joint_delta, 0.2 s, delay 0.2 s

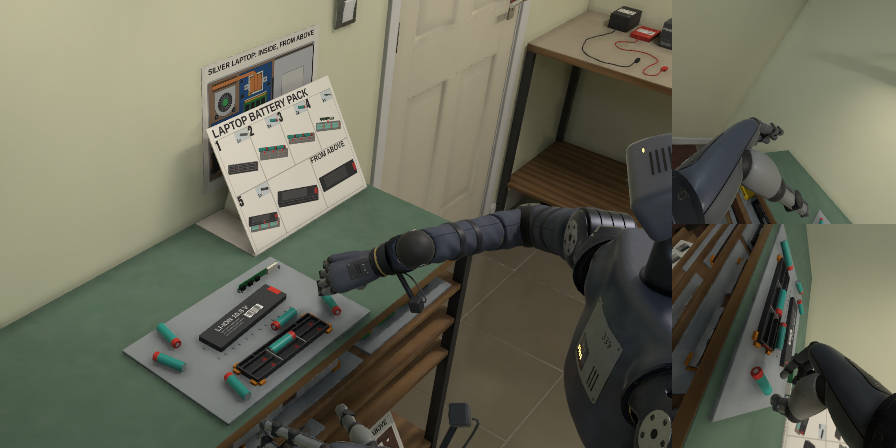R joints 5 61 -15 123 18 -66 1, 511 -404 54, 30 -60 -74, 89 45 0, 15, tips 15 26 124, 15 67 126, 7 44 75, -10 40 66, -21 39 59. L joints 20 17 9 133 36 -63 70, 550 204 315, 59 -79 -17, -80 -55 -23, 96, tips 15 12 123, 21 -106 124, 4 -106 125, -13 -107 122, -28 -104 102. Torso joints 630. Camera 554 959 1113, -2 -83 -55, -100 -1 7

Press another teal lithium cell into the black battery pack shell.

R484484490485470521506499t500501501i500497500m500500500r500500500l501500500
